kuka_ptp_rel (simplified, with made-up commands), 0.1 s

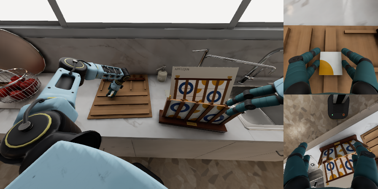R joints -37 135 68 110 -50 94 150, 380 -158 1306, 0 0 -100, 0 100 0, 112, tips 19 -66 131, 19 66 131, -19 66 131, -19 -66 131. L joints 88 55 -123 72 76 -87 -125, 431 528 964, -33 52 -79, 84 55 0, 51, tips 18 34 131, 19 -33 131, -19 -36 131, -19 36 132. Torso joints 834. Base. Head 32 49. Camera 121 42 1531, 56 34 -75, 52 -85 0

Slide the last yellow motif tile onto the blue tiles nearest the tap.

L: PTP_REL {A1 1.54, A2 1.19, A3 0.27, A4 1.80, A5 -0.35, A6 -1.56, A7 -0.05}
L: GRIP(51.4)
L: SET_middle({middle_x 0.0, middle_y 1.1, middle_z 0.1})
L: SET_ring({ring_x 0.0, ring_y -1.1, ring_z 0.1})
